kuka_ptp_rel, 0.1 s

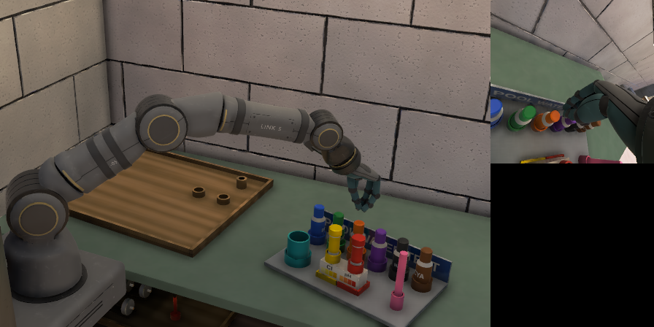R joints 47 52 -6 52 10 40 -8, 483 -482 1005, 0 0 -100, 67 -74 0, 0, tips 13 37 104, 20 47 106, 6 45 106. Torso joints 577. Base. Camera -743 -755 1692, 82 36 -44, 41 -91 2

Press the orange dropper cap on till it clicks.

PTP_REL {A1 0.05, A2 -1.75, A3 -0.35, A4 -1.11, A5 -0.22, A6 2.83, A7 0.47}
GRIP(72.0)
SET_thumb({thumb_x 0.4, thumb_y -9.6, thumb_z -1.8})
SET_index({index_x -0.4, index_y 9.3, index_z -1.5})
SET_middle({middle_x -0.9, middle_y 7.3, middle_z -1.0})
